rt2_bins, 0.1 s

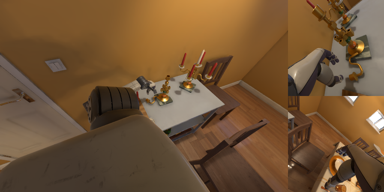R 487 -364 1316, 1 1 -100, 100 3 2, 96, tips 15 -12 123, 21 106 124, 4 106 125, -13 107 122, -28 104 102. L 375 608 937, -1 15 -99, -90 -44 -6, 43, tips 15 -18 124, 24 -76 126, 6 -76 126, -10 -42 63, -22 -40 57. Base. Head 66 50. Camera 81 71 1601, 26 59 -77, 92 -40 0

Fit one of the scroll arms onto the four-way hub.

0 128 128 128 128 128 128 0 128 128 128 128 128 128 128 128 128 128 128 128 128 128 128 125 131 113 138 135 121 137 128 128 128 128 128 128 128 128 128 128 128 128 128 128 128 128 128 128 128 128
